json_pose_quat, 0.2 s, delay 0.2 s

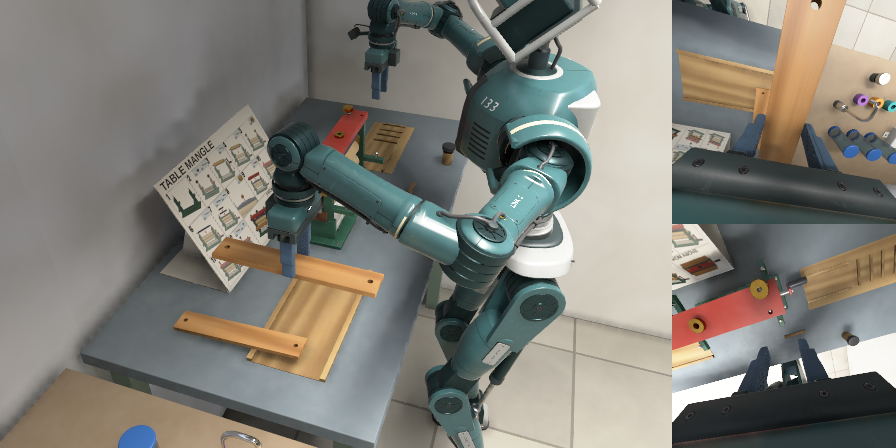R 334 -289 306, 0 0 -100, -34 -94 0, 40. L 467 399 312, 2 6 -100, 27 96 6, 51. Base. Camera 350 1136 952, 5 -79 -61, -100 -7 0
{"right": {"position": [0.334, -0.289, 0.306], "rotation": [0.001, 0.985, -0.175, -0.001], "gripper": 0.040}, "left": {"position": [0.467, 0.399, 0.312], "rotation": [0.005, 0.138, 0.990, 0.029], "gripper": 0.051}, "base": [0.000, 0.000, 0.000]}

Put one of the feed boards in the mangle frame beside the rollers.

{"left": {"rotation": [0.005, 0.137, 0.990, 0.029], "gripper": 0.040}, "base": [0.000, 0.002, -0.026]}
